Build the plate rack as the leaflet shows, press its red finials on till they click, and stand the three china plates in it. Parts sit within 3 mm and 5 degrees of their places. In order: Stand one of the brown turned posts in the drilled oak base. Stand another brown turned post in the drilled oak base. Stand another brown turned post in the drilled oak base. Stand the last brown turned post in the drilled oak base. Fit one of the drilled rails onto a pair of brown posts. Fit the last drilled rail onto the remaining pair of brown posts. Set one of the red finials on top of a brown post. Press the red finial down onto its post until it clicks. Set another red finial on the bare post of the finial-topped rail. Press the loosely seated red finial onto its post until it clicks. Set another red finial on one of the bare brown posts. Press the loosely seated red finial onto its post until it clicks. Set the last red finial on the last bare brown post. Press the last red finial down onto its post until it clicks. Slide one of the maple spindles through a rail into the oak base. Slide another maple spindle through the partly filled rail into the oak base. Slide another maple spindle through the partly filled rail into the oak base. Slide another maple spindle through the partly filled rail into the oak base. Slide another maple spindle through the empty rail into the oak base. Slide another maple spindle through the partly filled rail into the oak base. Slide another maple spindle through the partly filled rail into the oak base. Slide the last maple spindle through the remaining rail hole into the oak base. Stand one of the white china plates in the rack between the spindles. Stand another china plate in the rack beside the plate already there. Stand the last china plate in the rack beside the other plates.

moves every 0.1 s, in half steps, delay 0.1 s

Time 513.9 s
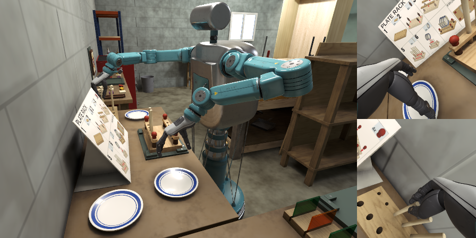C523 R389585530500600500414500449005t515535625i524554626m506556626e452537602 L497601416500600500595500532096t515512623i521394624m504394625e585529400

Rt501507497
Ri499497499
R500494500m500496499
R500476500
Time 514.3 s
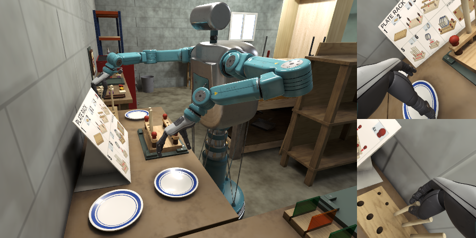C523 R389585530500600500414500449004t516536624i524555625m506555625e452537603 L497601416500600500595500532096t515512623i521394624m504394625e585529400

R500454500e499472501
R500434500
R507428496500500497500
R524434482
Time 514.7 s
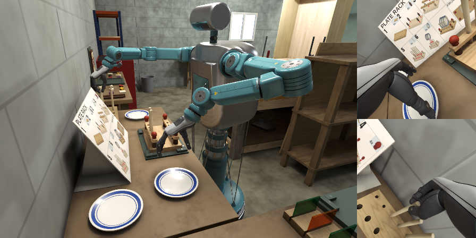C523 R390572530500600500414500449004t516536624i524555625m506554625e452531602 L497601416500600500595500532096t515512623i521394624m504394625e585529400

R545448466500500494500
R567464454500500492500
R578476445500500489500
R582486441500500489500e497482472
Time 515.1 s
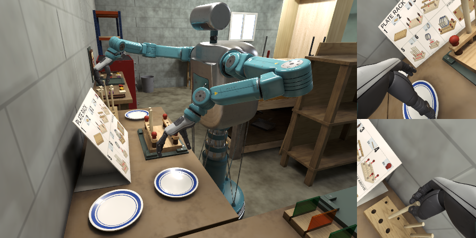C523 R403564521506600500414505449004t516536624i524555625m506554625e451527599 L497601416500600500595500532096t515512623i521394624m504394625e585529400

R584490439499500487500t499507498i499495498m500496498e497484469
R584492439499500487500t499508498e497488463
R582492441500500486500t499509497e499490462
R582492441500500486500t500508498
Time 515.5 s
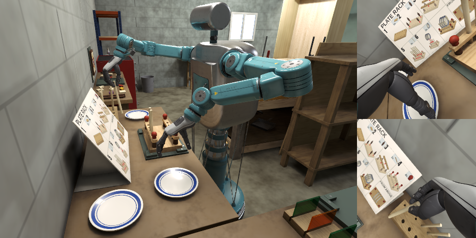C523 R421562508515599499415512449004t515536624i524554625m506554625e451524591 L497601416500600500595500532096t515512623i521394624m504394625e585529400

R584492439499500487500t500507498i499497499
R584492439499500487500
R582494441499500487500
R582498441500498489500
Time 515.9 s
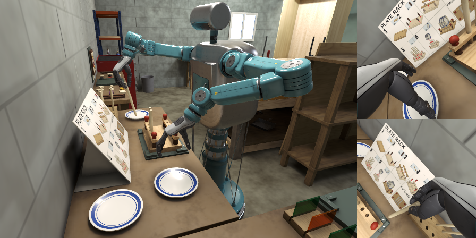C523 R440560494524597498416520449004t515536624i523554625m506554625e451522580 L497601416500600500595500532096t515512623i521394624m504394625e585529400

R581504442500498489500t500508498i499496499e509494443
R574518449500500492500t500509497i499495498m500495498e510498448
R557528461499500493500
R531534477t500507498i499496499m500496498
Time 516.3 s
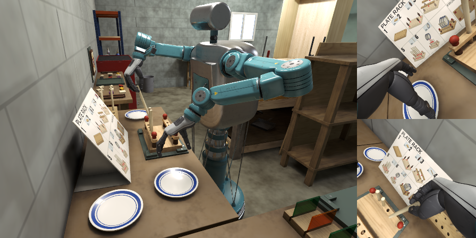C523 R455563483530595498418525448004t515536624i523554625m507554625e453523570 L497601416500600500595500532096t515512623i521394624m504394625e585529400

R511532492500500497500i500497499
R503518497t499506498
Rm500497498
Ri499498499
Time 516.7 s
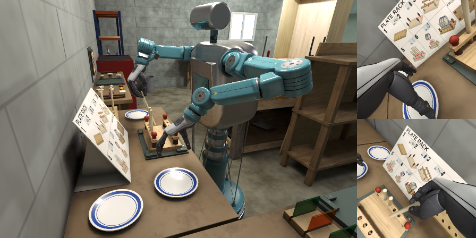C523 R457568482531595499418526448004t515535624i524553625m507555625e453525568 L497602416500600500595500532096t515512623i521394624m504394625e585529400

hold
R492500494
R476502482
R469506474
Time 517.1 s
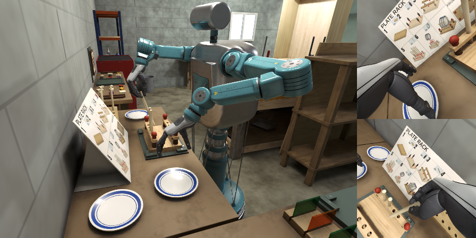C523 R455568481532595499418526449004t514535624i524554625m507555625e453526567 L497601416500600500595500532096t515512623i521394624m504394625e585529400

R480508483
R494506494500500503500
R500504500
R499504501
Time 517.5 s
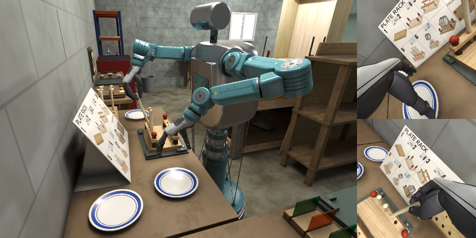C523 R452569478531595499418526448004t514535624i524554625m507555625e454526565 L497601416500600500595500532096t515512623i521394624m504394625e585529400

R496504501t501506498m499496498
R494502500
R492502500
R500500500500500503500
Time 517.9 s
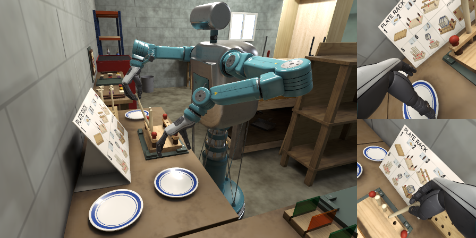C523 R451570478530595499418525448004t515536624i524554625m506555625e454527565 L497601416500600500595500532096t515512623i521394624m504394625e585529400

R518496499500500514500
R537492497501500527500
R545492497501500530500
R544496496501500527500e511470477
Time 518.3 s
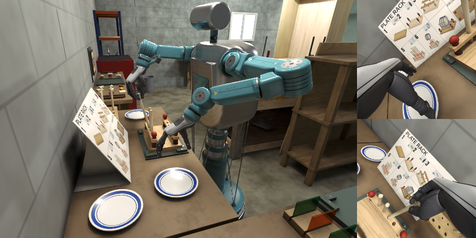C523 R457569478515599499415513449004t515536624i524554625m506555625e455523563 L497601416500600500595500532096t515512623i521394624m504394625e585529400

R540498497503500523500
R533500499503500517500
R518500499501500510500
hold
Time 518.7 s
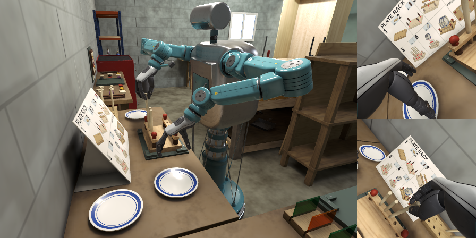C523 R463568478502600500414502449004t515536624i524554625m506555625e457519559 L497601416500600500595500532096t515512623i521394624m504394625e585529400

hold
hold
R503502500
R507504499500500503500
R510506499501500504500
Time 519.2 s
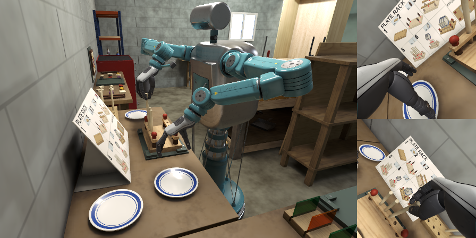C523 R463569477501600500414501449004t515536624i524554625m506555625e457519559 L497601416500600500595500532096t515512623i521394624m504394625e585529400

R507508499
R503510500
R500512500
R500512500
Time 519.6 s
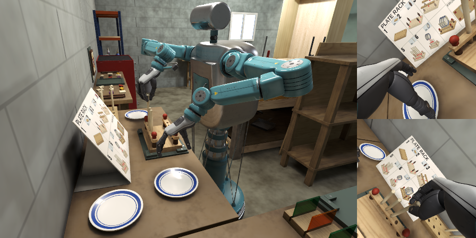C523 R464571477500600501414501449004t515536624i524554625m506555625e457520558 L497601416500600500595500532096t515512623i521394624m504394625e585529400

R500512500
R500512500
R500512500
R500512500
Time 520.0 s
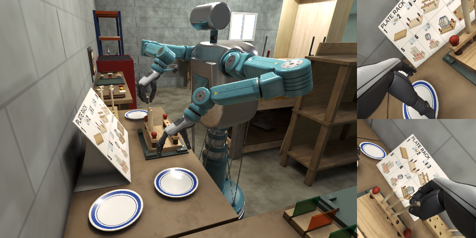C523 R464573477500600501414501449004t515536624i524554625m506555625e457522557 L497601416500600500595500532096t515512623i521394624m504394625e585529400

R500512500t500505499i499496499
R500510500
R500510500
R500512500
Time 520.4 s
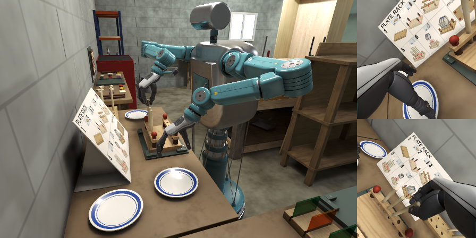C523 R464576477500600501414500449004t515535624i524553625m506555625e457523557 L497601416500600500595500532096t515512623i521394624m504394625e585529400

R500512500
R500512500
R500512500
R500510500
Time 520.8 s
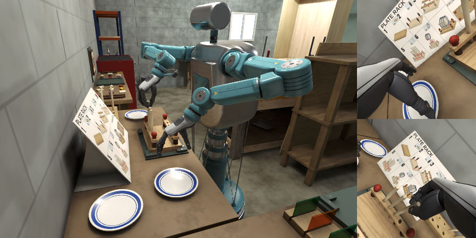C523 R464579477500600501414501449004t515535624i524553625m506555625e457525557 L497601416500600500595500532096t515512623i521394624m504394625e585529400

R500510500
R500512500
R500512500
R500512500
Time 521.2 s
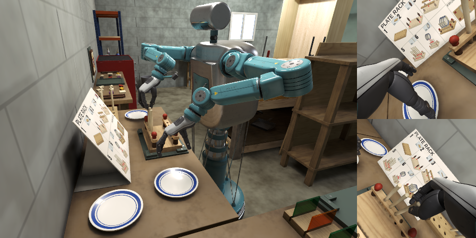C523 R464581477500600501414501449004t515535624i524553625m506555625e457526557 L497601416500600500595500532096t515512623i521394624m504394625e585529400

R500512500
R500512500
R500510500
hold
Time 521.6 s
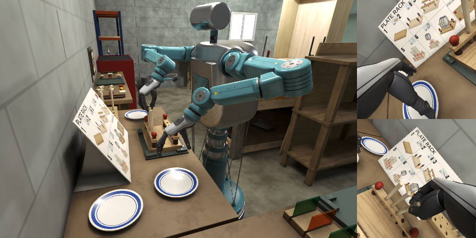C523 R464583477500600501414500449004t515535624i523553625m506554624e457528557 L497601416500600500595500532096t515512623i521394624m504394625e585529400

Rt501507498m500497499
Rt501509498i499496498m500496499
Rt501510497
Rt500506498i499497499m500497499
Rt500501499i500499500m500499499
Rt500499500i500501500m500501500
Rt500498500i500502500m500502500
Rt500498500i500502500m500503500
Rt500498500i500503500m500503500
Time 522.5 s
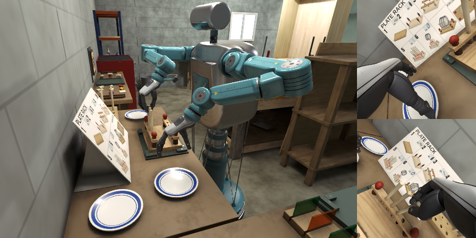C523 R464584477500600501414501449008t515533624i524555625m506556625e457528557 L497602416500600500595500532096t515512623i521394624m504394625e585529400

Rt500495500i500508500m500506500
Rt500497500m500506500
Rt500499500
Ri500502500
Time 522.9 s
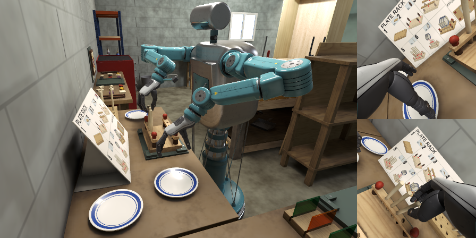C523 R464584477500600501414501449018t515529624i524562625m506562625e457528557 L497601416500600500595500532096t515512623i521394624m504394625e585529400

R500492500i500501500
R500468500e501476501
R497446503t500497500i500503500m500503500e501464504
R487438510e497464517
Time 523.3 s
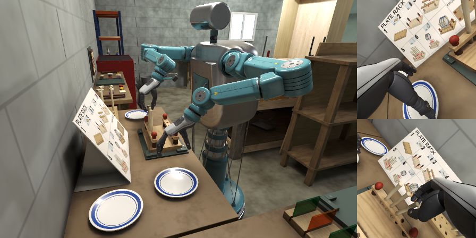C523 R464579477500600501414500449019t515530624i524563625m506564625e457523557 L497601416500600500595500532096t515512623i521394624m504394625e585529400

R472444523
R448458541
R431474558
R419488566
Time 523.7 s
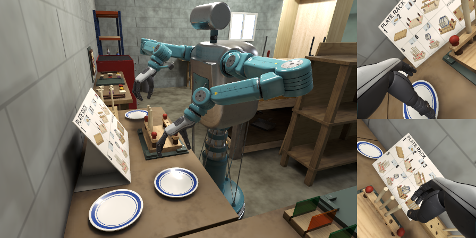C523 R456568484500600501414500449024t514527624i524566625m506566625e454519569 L497601416500600500595500532096t515512623i521394624m504394625e585529400

R418496568e484500583
R418500568
R418500568499500501500
R415502568
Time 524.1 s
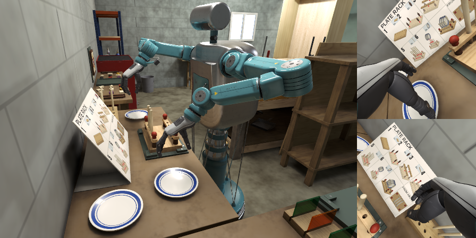C523 R438567499500600501414500449024t514527624i524566625m506566625e451521587 L497602416500600500595500532096t515512623i521394624m504394625e585529400

R415502568
R418502568
R418500568e507504555
R418500568e508502548
